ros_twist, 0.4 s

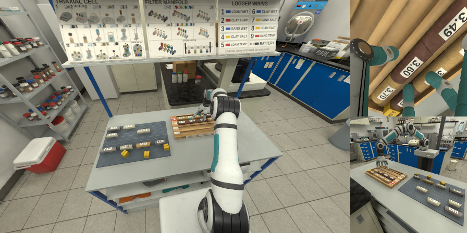R 722 -211 955, 8 -1 -100, 95 -29 8, 52, tips 0 -34 146, 107 -35 135, 20 27 147, -20 27 146, -107 -35 134. Base. Camera 25 170 1664, 72 -14 -68, -18 -98 0

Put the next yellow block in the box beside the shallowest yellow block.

twist: {linear: {x: -0.083, y: 0.255, z: -0.003}, angular: {x: 0.07, y: 0.02, z: -0.84}}
gripper: {position: 0.053}
thumb: {thumb_x: 0.000, thumb_y: 0.000, thumb_z: 0.000}
index: {index_x: 0.009, index_y: -0.001, index_z: -0.008}
middle: {middle_x: 0.000, middle_y: 0.000, middle_z: 0.000}
ring: {ring_x: 0.000, ring_y: 0.000, ring_z: 0.000}
little: {little_x: -0.003, little_y: -0.003, little_z: -0.003}
cmd_vel: {linear: {x: 0.000, y: 0.000}, angular: {z: 0.000}}
